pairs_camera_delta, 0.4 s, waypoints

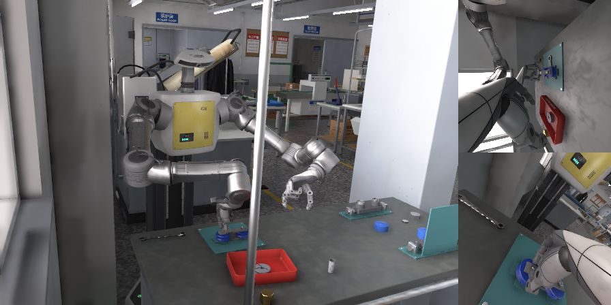R -22 286 1379, -4 96 26, -29 -26 92, 4, tips 17 36 122, 19 66 124, 7 47 80, -11 43 71. L 248 196 1365, -14 81 -57, 99 11 -8, 43, tips 12 -10 134, 16 -91 135, 7 -47 80, -11 -43 71. Camera 678, 4 -97 -25

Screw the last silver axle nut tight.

R: position x=+0 y=+0 z=+1 rotation rx=-0.1 ry=-1.9 rz=+0.0 grip=-4 thumb thumb_x=+1 thumb_y=+4 thumb_z=+0 index index_x=+0 index_y=-4 index_z=+0 middle middle_x=+0 middle_y=+0 middle_z=+0 ring ring_x=+0 ring_y=+0 ring_z=+0 | L: position x=+0 y=+0 z=+0 grip=+1 thumb thumb_x=+0 thumb_y=+1 thumb_z=+0 index index_x=+0 index_y=-1 index_z=+0 middle middle_x=+0 middle_y=+0 middle_z=+0 ring ring_x=+0 ring_y=+0 ring_z=+0
